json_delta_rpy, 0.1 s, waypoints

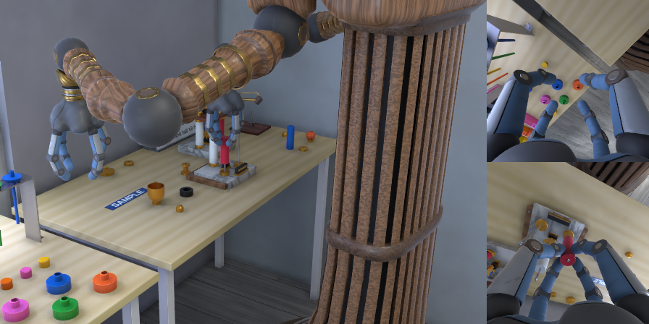R 524 -77 153, 0 0 -100, 26 97 0, 23, tips 0 -21 178, 21 0 178, 0 22 178, -22 0 177. L 446 560 268, 0 0 -100, 0 -100 0, 69, tips 0 45 179, 44 0 179, 0 -44 179, -44 0 179. Base. Camera -777 1442 874, 58 -72 -37, -77 -63 2

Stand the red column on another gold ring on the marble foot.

{"right": {"position": {"x": -0.9, "y": -0.1, "z": -26.9}, "rotation": {"roll": 0.1, "pitch": -0.2, "yaw": 0.0}, "grip": 0.04, "thumb": {"thumb_x": 0.0, "thumb_y": 13.9, "thumb_z": -8.0}, "index": {"index_x": -13.7, "index_y": -0.1, "index_z": -7.0}, "middle": {"middle_x": -0.8, "middle_y": -19.0, "middle_z": -11.0}, "ring": {"ring_x": 15.1, "ring_y": 0.0, "ring_z": -8.1}}, "left": {"position": {"x": -0.6, "y": -0.6, "z": 0.4}, "rotation": {"roll": 0.0, "pitch": -0.7, "yaw": 0.0}, "grip": 0.36, "thumb": {"thumb_x": 0.0, "thumb_y": 0.6, "thumb_z": 0.4}, "index": {"index_x": 1.1, "index_y": 0.0, "index_z": 0.3}, "middle": {"middle_x": 0.0, "middle_y": -1.1, "middle_z": 0.3}, "ring": {"ring_x": -0.1, "ring_y": 0.0, "ring_z": 0.3}}, "base": {"forward": -0.7, "left": -0.8, "turn_left": 0.0}}
